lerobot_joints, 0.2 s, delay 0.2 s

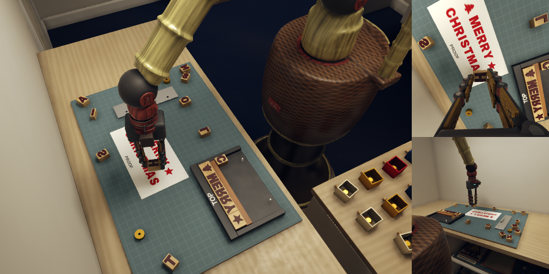R joints -5 30 29 76 0 44 -62, 682 53 98, 1 -1 -100, -92 39 -1, 33. Torso joints 245. Base. Camera 821 562 887, -31 -51 -80, -86 52 0
{"j1.pos": -4.7, "j2.pos": 30.3, "j3.pos": 29.4, "j4.pos": 75.9, "j5.pos": -0.4, "j6.pos": 43.5, "j7.pos": -62.3, "grip.pos": 25, "t1.pos": 245.1, "forward.pos": 0.0, "left.pos": 0.0, "turn_left.pos": 0.0}

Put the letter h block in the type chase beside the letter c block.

{"j1.pos": -11.0, "j2.pos": 17.7, "j3.pos": 35.6, "j4.pos": 91.0, "j5.pos": -0.1, "j6.pos": 35.2, "j7.pos": -67.2, "grip.pos": 22, "t1.pos": 245.0, "forward.pos": 0.1, "left.pos": 0.0, "turn_left.pos": 0.0}
